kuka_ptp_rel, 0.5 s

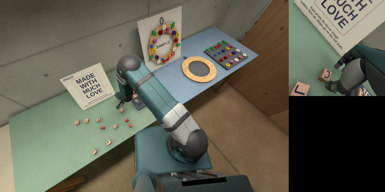R joints -37 65 106 -26 0, 469 325 48, -2 -2 -100, 80 60 -3, 25, tips 15 20 124, 15 75 125, 6 44 74. Torso joints 831. Base. Camera 5 168 945, 48 -4 -87, -8 -100 0

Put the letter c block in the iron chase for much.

PTP_REL {A1 -0.50, A2 0.43, A3 0.52, A4 -2.45, A5 -5.54}
GRIP(25.1)
